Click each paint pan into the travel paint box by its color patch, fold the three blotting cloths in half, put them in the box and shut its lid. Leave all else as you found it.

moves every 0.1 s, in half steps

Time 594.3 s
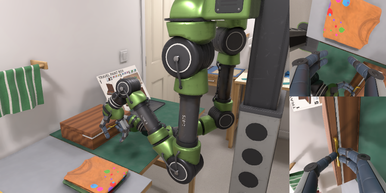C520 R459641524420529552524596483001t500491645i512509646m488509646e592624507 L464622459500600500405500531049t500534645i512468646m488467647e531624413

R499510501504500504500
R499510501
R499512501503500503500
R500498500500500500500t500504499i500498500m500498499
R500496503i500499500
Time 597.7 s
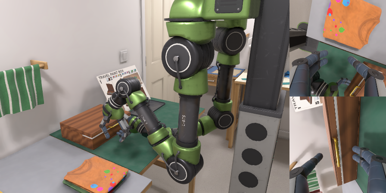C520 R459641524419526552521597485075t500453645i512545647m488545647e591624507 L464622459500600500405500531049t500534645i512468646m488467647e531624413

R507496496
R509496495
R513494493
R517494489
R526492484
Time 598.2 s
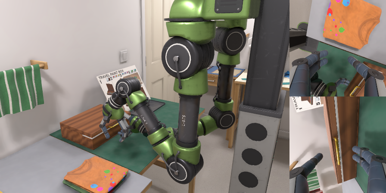C520 R461641523419526553521597485075t500453645i512545647m488545647e593624507 L464622459500600500405500531049t500534645i512468646m488467647e531624413

R533490480
R536484480497500497500
R535480484493502493500
R536476491489502488500
R537472496486502485500
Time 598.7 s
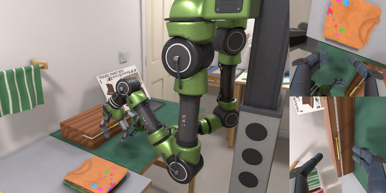C520 R468638519420530552524595482075t500453645i512545647m488545647e599624509 L464622459500600500405500531049t500534645i512468646m488467647e531624413

R541468500486500485500
R545462504485500487500
R549460509485502487500
R552460515485502487500
R550460519486502485500
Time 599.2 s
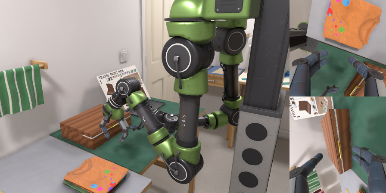C520 R477631520424544549534590471075t500453645i512545647m488545647e608623512 L464622459500600500405500531049t500534645i512468646m488467647e531624414

R547462522486502485500
R543462523486502485500
R540464523486502485500
R536468521490502490500
R532472520
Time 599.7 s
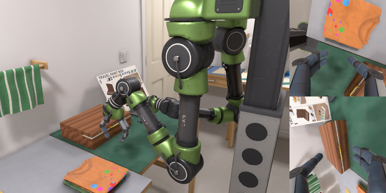C520 R485624525430556545542583463075t500453645i512545647m488545647e615621513 L464622459500600500405500531049t500534645i512468646m488467647e531624413

R524482514
hold
hold
hold
hold
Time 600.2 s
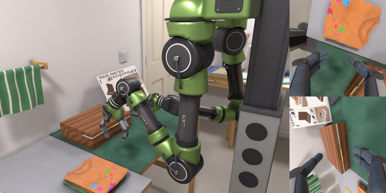C520 R488622527431557545543582462075t500453645i512545647m488545647e618620513 L464622459500600500405500531049t500534645i512468646m488467647e531624413

R501498499
hold
hold
hold
hold
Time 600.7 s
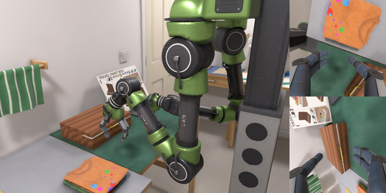C520 R488622527431557545543582462075t500453645i512545647m488545647e618620513 L464622459500600500405500531049t500534645i512468646m488467647e531624413

done
